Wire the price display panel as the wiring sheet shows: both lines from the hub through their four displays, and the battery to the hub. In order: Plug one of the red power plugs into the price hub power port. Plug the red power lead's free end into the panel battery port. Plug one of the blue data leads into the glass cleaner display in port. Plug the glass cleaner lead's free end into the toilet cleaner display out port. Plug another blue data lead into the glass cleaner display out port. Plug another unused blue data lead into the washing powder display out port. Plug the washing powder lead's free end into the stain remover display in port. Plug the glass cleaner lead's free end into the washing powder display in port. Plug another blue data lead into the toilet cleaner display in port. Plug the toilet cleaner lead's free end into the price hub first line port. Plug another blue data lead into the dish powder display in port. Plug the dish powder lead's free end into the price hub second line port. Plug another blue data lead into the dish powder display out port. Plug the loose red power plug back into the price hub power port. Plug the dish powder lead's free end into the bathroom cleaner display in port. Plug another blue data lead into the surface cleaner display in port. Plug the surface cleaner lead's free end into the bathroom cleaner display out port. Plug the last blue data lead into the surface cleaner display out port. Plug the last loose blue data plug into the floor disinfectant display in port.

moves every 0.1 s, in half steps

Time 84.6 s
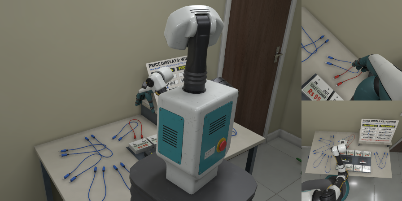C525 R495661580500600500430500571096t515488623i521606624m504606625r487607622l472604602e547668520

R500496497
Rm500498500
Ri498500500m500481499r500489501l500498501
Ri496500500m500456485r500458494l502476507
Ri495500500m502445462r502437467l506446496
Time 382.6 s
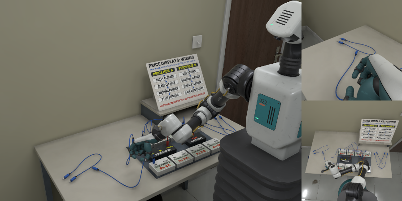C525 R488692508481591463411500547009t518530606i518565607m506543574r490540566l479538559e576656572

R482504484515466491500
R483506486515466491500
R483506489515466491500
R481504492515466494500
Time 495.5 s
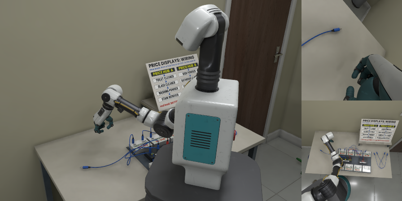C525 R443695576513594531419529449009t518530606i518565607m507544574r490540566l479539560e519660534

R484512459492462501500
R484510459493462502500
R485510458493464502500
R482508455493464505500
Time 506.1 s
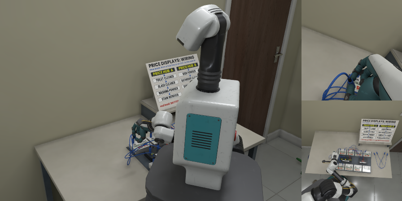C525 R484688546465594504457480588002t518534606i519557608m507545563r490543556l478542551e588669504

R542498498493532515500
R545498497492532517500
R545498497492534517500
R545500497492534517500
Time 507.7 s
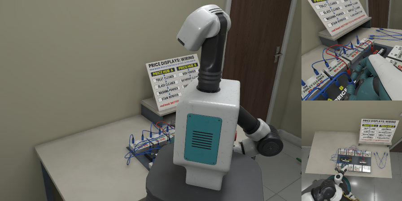C525 R526696550439566544556496583002t518534606i519557608m507545563r490543556l478542551e615649487

R522544505502514507500
R509528502500506503500
hold
hold
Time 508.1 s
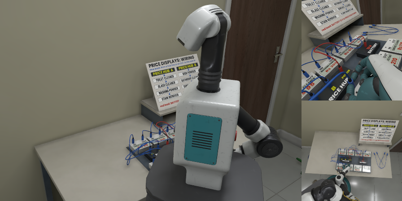C525 R530702551440564548561497579002t518534606i519557608m507545563r490543556l478542551e614650486

hold
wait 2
R494498501
hold
hold
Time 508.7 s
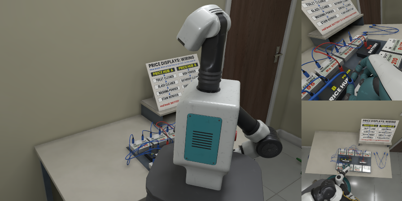C525 R529702552440564548561497579002t518534606i519557608m507545563r490543556l478542551e614650487

hold
R502506504502502497500
R505514509505502497500
R503520510
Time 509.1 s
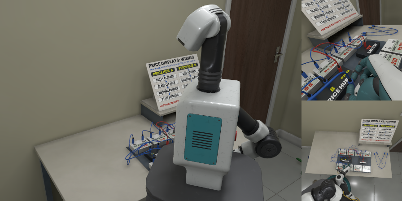C525 R530704553441564550561495579002t518534606i519557608m507545563r490543556l478542551e613651487

R499522504501500498500
R500520500
R500514497
R498510499
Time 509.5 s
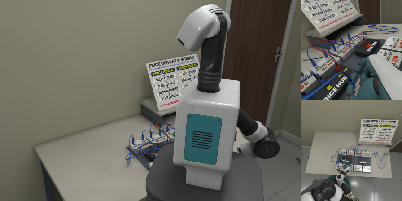C525 R530708553442564550561494579002t518534606i519557608m507545563r490543556l478542551e612652488

R496508499
R496506499
R498506499
hold
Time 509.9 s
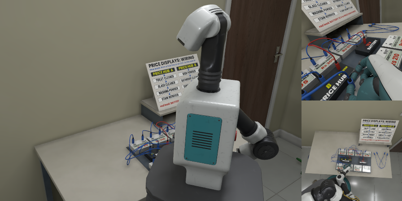C525 R530710554442564550561494579002t518534606i519557608m507545563r490543556l478542551e611653487

hold
hold
hold
hold
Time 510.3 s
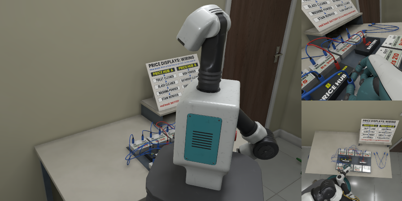C525 R530710554442564550561494579002t519534606i519557608m507545563r490543556l478542551e611653488

R498500499496500492500t500507497i501494497
R500500497492502484500t500511495i501490495
R498502496491502483500t500513493i502489493
R498504496490502484500t500515492i502487492
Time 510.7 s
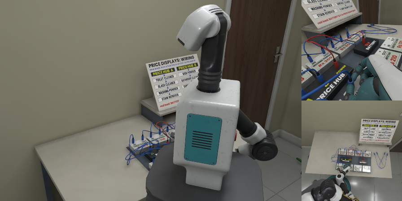C525 R531711553448571547561493579002t519534607i520557608m507545563r490543556l478542551e610654487

R498508499t500517490i502485490
R500512500t501520489i499484489
R501518498t502522487i500481486
R500522497t503524484i503479484
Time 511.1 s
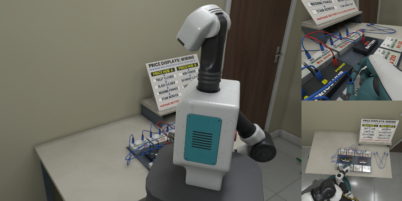C525 R531712553450574546561493579002t518534606i520557608m507545563r490543556l478542551e609655486

R500528497498500499500t503527482i504477482
R500528497
R500522497t501526482
Rt501526481
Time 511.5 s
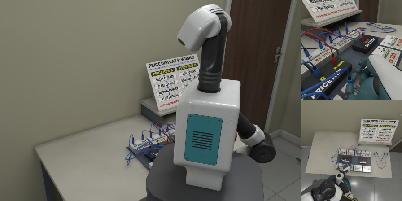C525 R531715553451574545561492579001t521535607i519557608m507545563r490543556l479542551e609656486

hold
R497516498
R496516499
R497514500
R497506500
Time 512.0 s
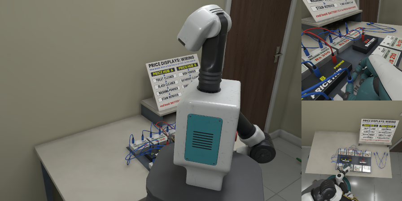C525 R531715553451575545561492579001t521535607i519557608m507545563r490543556l479542551e608656486

R497500500
R497494500
R497492500
R497492500t501524482i505478482m500500499
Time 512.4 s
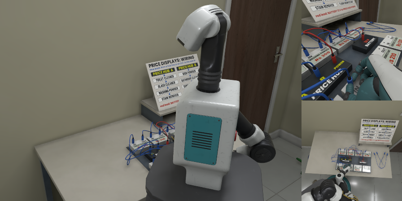C525 R531715553451575545561493579001t520535607i518557609m507545563r490543556l478542551e609656486

R497492500t501519488i504483488
Rt500507496i501493496m499500500
Rt501499500i500501500m500500501
Rt501497500i500503500
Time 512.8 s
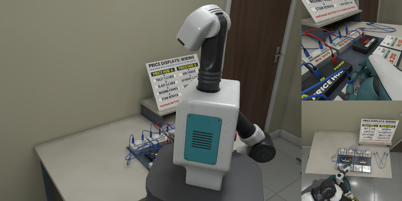C525 R531714553451574545561493579001t519535607i518557609m506545563r490543556l478542551e609656486

Rt501495500i500506500
Rt499493499i499507499m500499505r500499502l500499501
Rt498497499i499505499m500500506r500498506l500498505
Ri499502499m500500506r500499504l500499504
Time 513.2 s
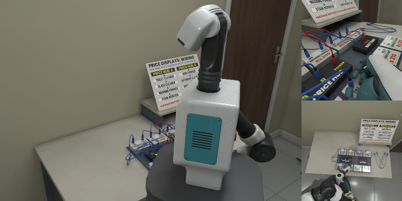C525 R531714553450574545561493579011t518529606i517565608m507544568r490541560l478540554e609655486

R498496499t499501500m500500506l500499503
R502488494i500499500r500500502l500500502
R509480489m499499503
R518468481l501500502
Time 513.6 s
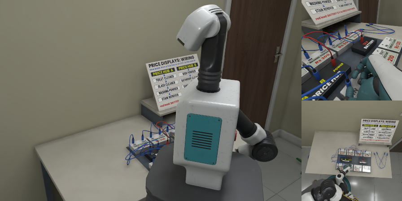C525 R532712552451574545561493579010t518529607i518564608m506544573r490541562l478540557e610654486

R519462479r500500502
R512472484l500500502
Rr500500502l500500502
hold
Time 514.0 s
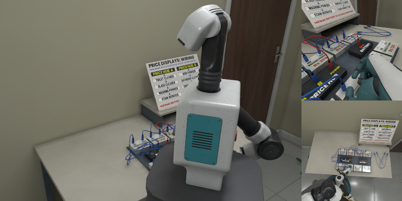C525 R535707549451574545561493579009t518529607i518564608m506543574r490541564l478540559e614650483

Rr500499501
Rr500499501
R500486497
R506462492498498499500
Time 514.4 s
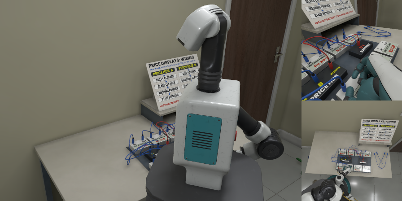C525 R535706549450574545561493579009t518529607i518564608m506543574r490540566l478540559e614650483

R503442492494494495500
R492434497487486490500
R473444499484478485500
R453468501484472482500
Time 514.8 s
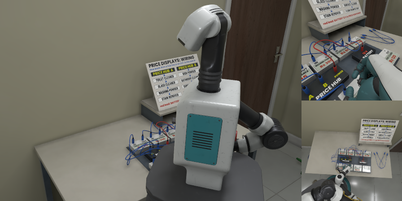C525 R533694548452582532551496586009t518529607i518564608m506543574r490540566l478540559e619643491

R438488505486470482500
R431498507489470481500
R430500508492468481500
R430500511494468482500
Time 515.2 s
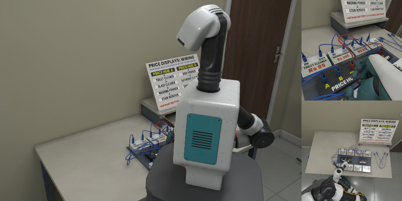C525 R521694549457589517533498595009t518529607i518564608m506543574r490540566l478540559e612650503

R429498513496468482500
R429498516499466482500
R429494516499466482500
R431492517501468483500
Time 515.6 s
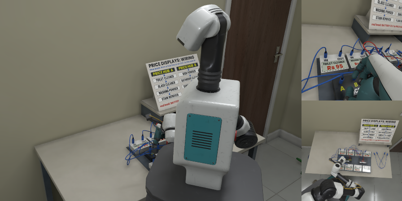C525 R507694552467594506508497600009t518529607i518564608m506543574r490540566l478540560e601658513

R434488516502468481500
R438486517504466482500
R440482519504466482500
R442482518504468482500
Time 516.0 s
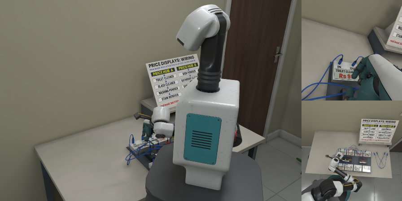C525 R495692556478598501484496599009t518529607i518564608m506543574r490540566l478540559e588663521

R445480518505468481500
R448478518505466481500
R452476516506466482500
R455474515505466484500
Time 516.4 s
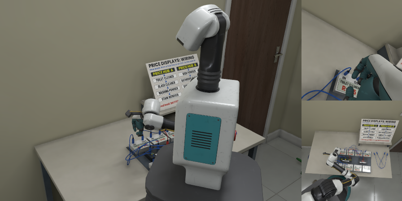C525 R484688561493600501458496590009t518529607i518564608m506543574r490540566l478540560e575666527

R460474515504468482500
R463472514504468482500
R464472513506466482500
R467472512506466482500
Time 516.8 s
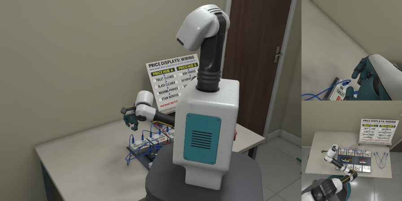C525 R477683564505600504437500578009t518529607i518564608m506543574r490540566l478540559e565666533

R471472511505468484500
R476472511505468484500
R479472511505466484500
R479472511504466485500
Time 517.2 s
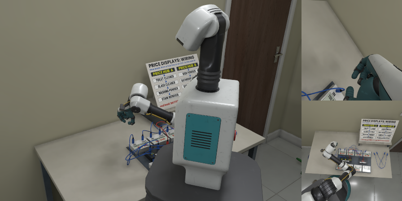C525 R473677567516598510421507560009t518529607i518564608m506543574r490540566l478540559e556664537

R481472508504466485500
R484472508505466484500
R487472507505466484500
R487472507504466485500
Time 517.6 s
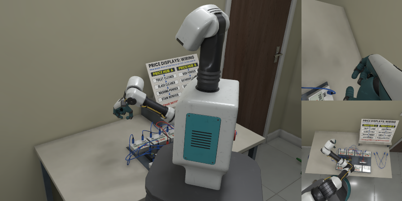C525 R470672570524595518409515539009t518529607i518564608m506543574r490540566l478540559e550662541

R489472507504466485500
R491472505504466485500
R493472505506466487500
R493472505504466488500
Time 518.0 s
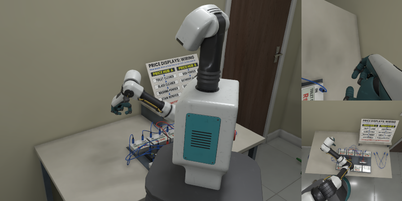C525 R469668572528593526405523520009t518529607i518564608m506543574r490540566l478540559e544659544

R495470503504466488500
R495470503504466488500
R496474502505472491500
R496478502502478494500
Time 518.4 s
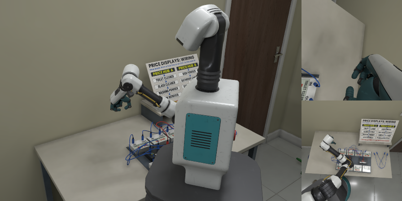C525 R468662573527589536405531496009t518529607i518564608m506543574r490540566l478540559e541655547

R498484499502484497500
R498490499
R500494497
R500496497
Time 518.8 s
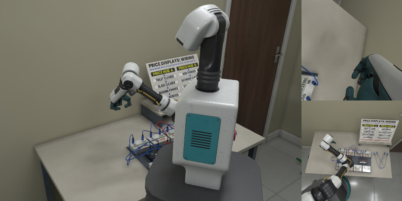C525 R468660574526589538406532491009t518529607i518564608m506543574r490540566l478540559e540654548

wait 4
R501496496
hold
hold
R500498497
hold
hold
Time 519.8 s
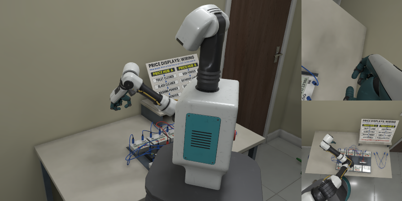C525 R468660574526589538406532492009t518529607i518564608m506543574r490540566l478540559e541654548

B499499500
B497497499
B494494498
B491492498
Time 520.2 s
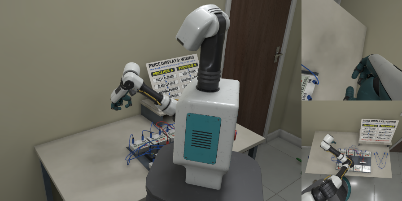C525 R469661574527589538406532492009t518529607i518564608m506543574r490540566l478540559e543654549

B489489497
R504496498500500500500 B487487496
B484485496
B482483496
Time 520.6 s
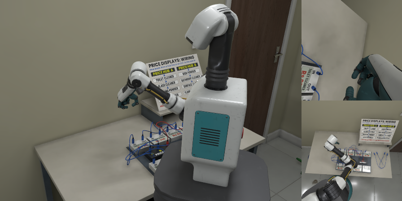C525 R477661578527589538406532493009t518529607i518564608m506543574r490540566l478540559e551654553

B481481495
B478478494
B476477493
B474475493
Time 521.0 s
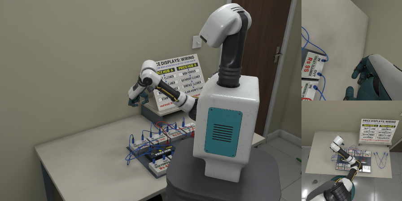C525 R489661585528589537405532494009t518529607i518564608m506543574r490540566l478540559e564654559

B473474493
B471472492
B470471492
B469470492
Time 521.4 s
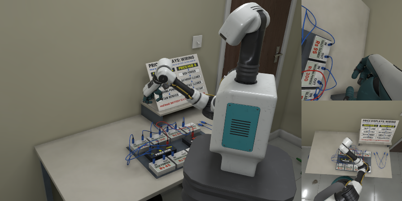C525 R510661595529589536405532497009t518529607i518564608m506543574r490540566l478540559e582654566

B468469491
B466468491
B466467491
B466467491
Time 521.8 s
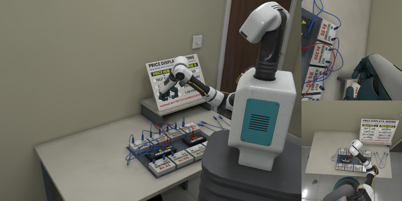C525 R531661604529589536405532499009t518529607i518564608m506543574r490540566l478540559e602654574

B465467490
B464466490
B465466491
B465466491
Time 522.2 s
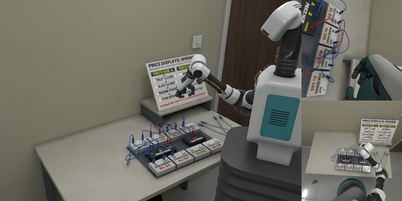C525 R552660613530589535405532502009t518529607i518564608m506543574r490540566l478540559e625654581

B466468491
B466468491
B467468491
B468469491
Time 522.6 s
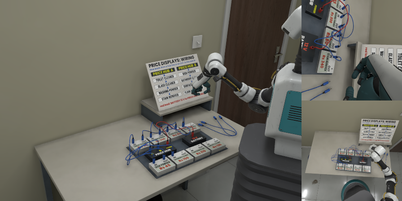C525 R577660623531589534405532504009t518529607i518564608m506543574r490540566l478540559e646654588

B469470492
B470471492
B472473492
B473474493
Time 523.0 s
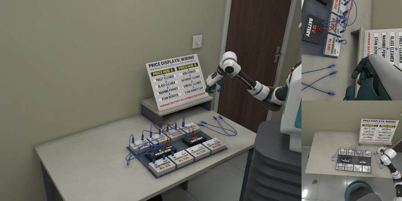C525 R598660630532589533405532507009t518529607i518564608m506543574r490540566l478540559e665654594

B475476493
B477478494
B478479494
B481481495
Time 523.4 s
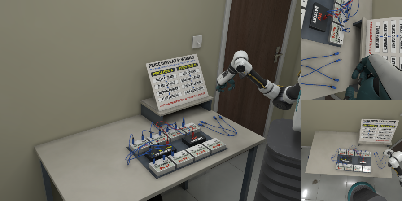C525 R614660635533589533406532508009t518529607i518564608m506543574r490540566l478540559e681654598

B483483495
B485486496
B487488497
B490490498
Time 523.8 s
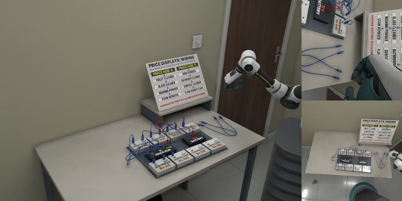C525 R624660639533589532406532510009t518529607i518564608m506543574r490540566l478540559e691654600

B492492498
B495495498
B497497499
hold
